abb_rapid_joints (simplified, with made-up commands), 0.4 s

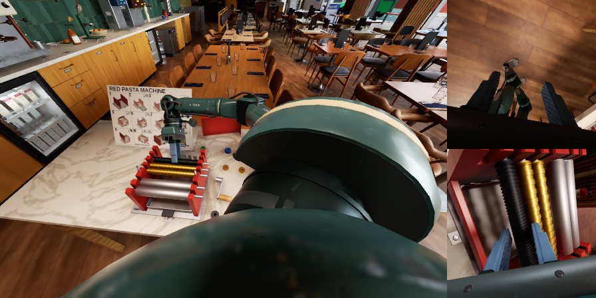R joints 60 49 -66 71 -68 100 -12, 439 -268 125, -44 51 -74, -37 65 67, 30. L joints 103 105 -89 130 -83 102 -99, 262 422 261, 0 -1 -100, 82 -58 0, 61. Torso joints 491. Base. Head -55 46. Camera 75 -66 570, 40 -57 -72, -82 -57 0
T_ROB_R: MoveAbsJ [60.4,49.0,-66.4,70.6,-68.5,100.5,-12.3], v10, fine, tool0;
T_ROB_R: g_MoveTo 30.3;
T_ROB_L: MoveAbsJ [103.1,105.1,-89.2,130.1,-83.0,102.4,-99.3], v10, fine, tool0;
T_ROB_L: g_MoveTo 61.1;
Set_torso [490.7];
Set_base [0.0,0.0,0.0];
Set_head [-55.1,46.1];

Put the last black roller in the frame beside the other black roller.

T_ROB_R: MoveAbsJ [67.2,56.2,-67.9,87.5,-78.7,100.8,-0.8], v200, fine, tool0;
T_ROB_L: MoveAbsJ [103.2,105.0,-89.1,130.2,-83.0,102.5,-99.2], v10, fine, tool0;
Set_base [0.1,0.1,0.0];
Set_head [-55.0,46.0];
